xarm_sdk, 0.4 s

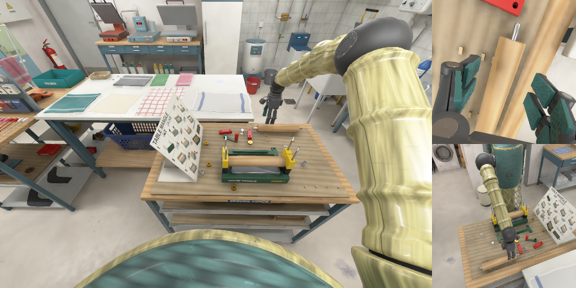R 960 -167 121, 0 0 -100, 99 16 0, 72. Base. Camera 130 14 684, 69 12 -71, 18 -98 0
arm.set_servo_cartesian([960.0, -166.6, 121.3, -179.9, 0.1, 99.0])
arm.set_gripper_position(545)
base.move(0.0, 0.0, 0.0)

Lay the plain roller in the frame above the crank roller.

arm.set_servo_cartesian([961.5, -173.0, 114.7, -180.0, 0.1, 99.1])
base.move(0.1, 0.0, 0.0)
